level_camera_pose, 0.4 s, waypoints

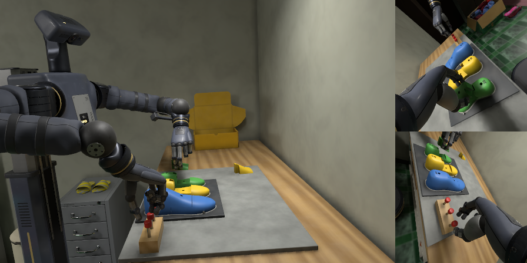R -139 295 635, 0 100 0, 69 0 72, 27, tips 15 25 124, 24 68 126, 6 68 125, -10 40 66, -21 39 59. L -87 297 1026, 1 100 0, 0 0 100, 35, tips 15 -21 124, 24 -71 125, 7 -71 125, -10 -42 56, -22 -42 51. Camera 402, -1 17 98, 100 6 0
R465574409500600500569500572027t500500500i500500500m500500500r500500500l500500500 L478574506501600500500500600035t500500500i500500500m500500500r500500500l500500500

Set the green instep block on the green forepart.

R465574409500600500569500572028 L479576506502600500499500600020t503465488i498519495m499518494r500500501
